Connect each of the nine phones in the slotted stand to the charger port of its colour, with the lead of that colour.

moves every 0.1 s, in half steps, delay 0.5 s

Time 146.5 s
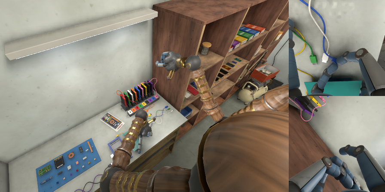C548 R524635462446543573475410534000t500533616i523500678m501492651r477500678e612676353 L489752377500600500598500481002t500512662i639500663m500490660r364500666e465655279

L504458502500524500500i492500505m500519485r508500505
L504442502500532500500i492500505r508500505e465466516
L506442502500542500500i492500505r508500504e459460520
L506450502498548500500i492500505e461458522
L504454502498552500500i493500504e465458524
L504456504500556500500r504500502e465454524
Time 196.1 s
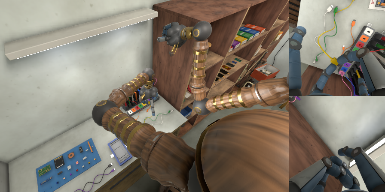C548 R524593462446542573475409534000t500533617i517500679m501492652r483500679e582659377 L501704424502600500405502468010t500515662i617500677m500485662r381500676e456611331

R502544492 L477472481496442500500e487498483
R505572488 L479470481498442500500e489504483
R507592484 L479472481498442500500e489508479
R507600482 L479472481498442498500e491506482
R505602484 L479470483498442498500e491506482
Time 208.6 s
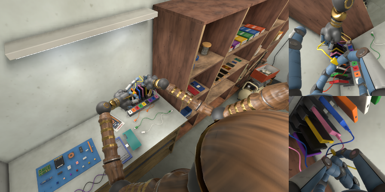C548 R492699481451552570466415540000t500533617i510500676m501492651r491500676e611673368 L475676420552538576582502443010t500515662i617500677m500485662r381500676e473662269

hold
hold
hold
hold
hold
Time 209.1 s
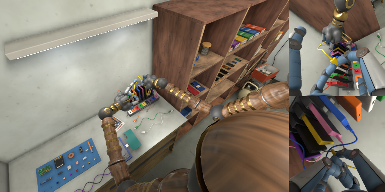C548 R491701483451552570467415540000t500533617i510500676m501492652r491500676e610671372 L473680423551531580585500447010t500515662i617500677m500485662r381500676e479666270

L504498498
hold
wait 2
R502508500494500502500
R502518500490500502500
R502518500
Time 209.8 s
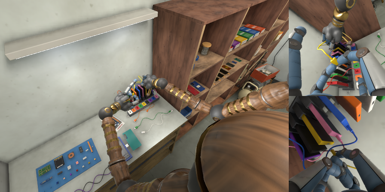C548 R491701483451552570467415540000t500533617i510500676m501492652r491500676e610671372 L474680423551531580585500447010t500515662i617500677m500485662r381500676e479666270

R502514498
R502510498
R502510496
R504514496
R504516498
hold
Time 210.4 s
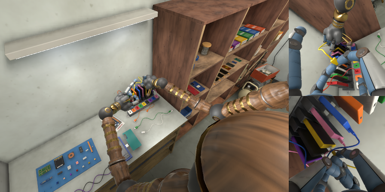C548 R491704484451555567467416544000t500533616i510500676m501492651r491500676e610670373 L474680423551531580585500447010t500515662i617500677m500485662r381500676e479666270

R502510498
L502498500
hold
hold
R504516498
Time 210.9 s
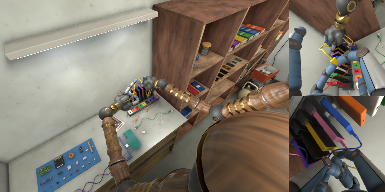C548 R491706483450554568467416544000t500533617i510503676m501492652r491503676e610671372 L474680423551531580585500447010t500515662i617500677m500485662r381500676e479666270

R504522496
R504526494
R504528496
R504526496i482492489r520492486
Ri481492489r521492486
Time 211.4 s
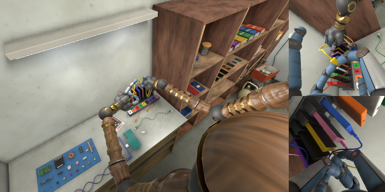C548 R491706483450554568467416544000t500533617i510504676m501492652r491505676e609671372 L474680423551531580585500447010t500515662i617500677m500485662r381500676e479666270

hold
R504518498
hold
R504518496
R506520496
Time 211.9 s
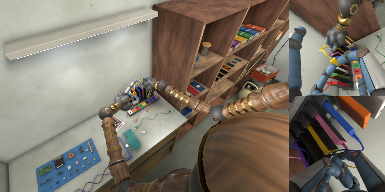C548 R491708483450554568468416543000t500533617i510508676m501492652r491508675e610671372 L474680423551531580585500447010t500515662i617500677m500485662r381500676e479666270

R506520496
hold
hold
R504512498
R504506498
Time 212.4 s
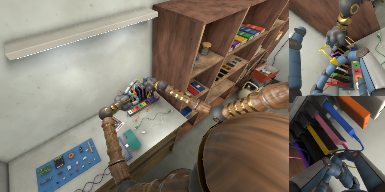C548 R491709483450554568468416543000t500533617i510508676m501492652r491508675e610671372 L474680423551531580585500447010t500515662i617500677m500485662r381500676e479666270

R502500498
R502496498
hold
hold
R504502496 L504498498
hold
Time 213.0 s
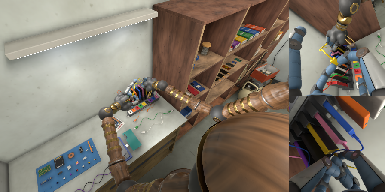C548 R491708483450554568468416543000t500533616i510507676m501492651r491507675e610671371 L474680423551531580585500447010t500515662i617500677m500485662r381500676e479666270

hold
hold
Ri511500501r490500501
Rr489500501
Ri511500501
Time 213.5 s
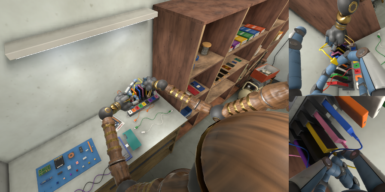C548 R491707483450555568467416544000t500533617i510503676m501492652r491503676e610671372 L474680423551531580585500447010t500515662i617500677m500485662r381500676e479666270

Ri510499501r489499502
Ri504498502r497498502
Ri500497502r501499501
Ri494496502
Ri491495500r503500500
Ri493497500
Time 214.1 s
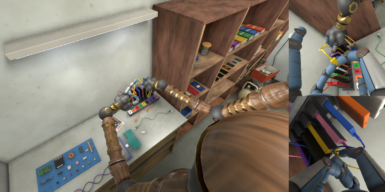C548 R492708483451555567467416544000t500533617i518503676m501492652r482503676e610671372 L474680423551531580585500447010t500515662i617500677m500485662r381500676e479666270

Ri499500500r501499501
Ri503502501
Ri504502500r501499500
Rr501499500
Ri502500500
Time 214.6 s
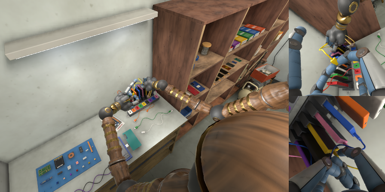C548 R492708483451555567467416544000t500533617i514499678m501492652r481502678e610671371 L474680423551531580585500447010t500515662i617500677m500485662r381500676e479666270

Rr501499500
R504496496
R511488486
R521478473i501500501
R530468457498498502500
R534458445498496504500 L506498500500502500500
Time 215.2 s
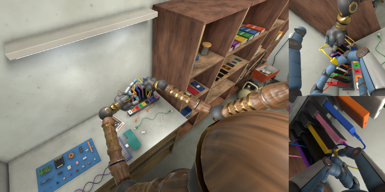C548 R492708483451555567467416544000t500533617i516501678m501492652r482501679e610671371 L474680423551531580585500447010t500515662i617500677m500485662r381500676e479666270

R537454434496492510500 L514502507e486492509
R535452424491488514500 L523508513498502502500
R536450420489486518500 L537516524494504504500
R534450417489484520500 L551520534494504506500
R534450417491482520500 L560522543492504506500
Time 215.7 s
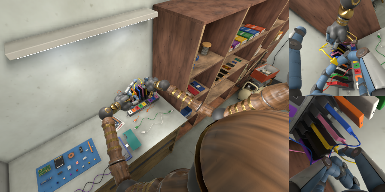C548 R495704477450555567467417544000t500533616i517500679m501492651r483500679e613674366 L474680423551531580585500447010t500515662i617500677m500485662r381500676e479666270

R536450420491482520500 L564524545492506506500e486482545
R534452417489484520500 L560522541492506504500e486482545
R531454423489484518500 L549520532494504504500e490486540
R525462437491486514500 L535514522496502504500e495490530
R518474457494490510500 L523506513e497492520
